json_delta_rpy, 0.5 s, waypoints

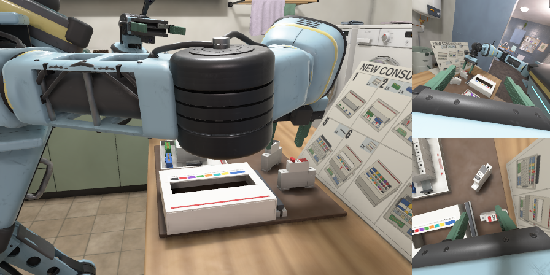R 564 -232 113, 6 35 -94, 98 -19 -1, 60. L 402 131 342, 25 -97 -7, -96 -25 7, 110. Base. Camera 182 -755 344, 34 88 -33, 93 -36 -1

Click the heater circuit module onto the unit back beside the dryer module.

{"right": {"position": {"x": 23.2, "y": -27.4, "z": -5.5}, "rotation": {"roll": -0.6, "pitch": -0.2, "yaw": 0.0}}, "base": {"forward": 0.2, "left": -0.1, "turn_left": 0.0}}
